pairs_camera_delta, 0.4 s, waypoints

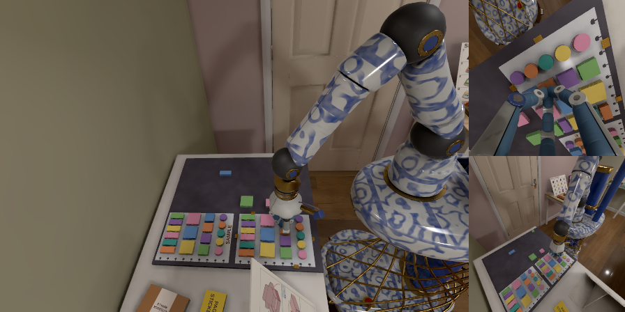R 147 200 770, 11 73 68, -90 36 -25, 0, tips 0 -5 146, 7 3 146, -4 5 147. Base. Camera 715, -11 -73 -68

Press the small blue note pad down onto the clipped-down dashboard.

position x=+3 y=-22 z=+20 grip=+27 thumb thumb_x=+0 thumb_y=+22 thumb_z=-14 index index_x=-26 index_y=-15 index_z=-21 middle middle_x=+26 middle_y=-17 middle_z=-22 | base forward=+0 left=+0 turn_left=+0.0
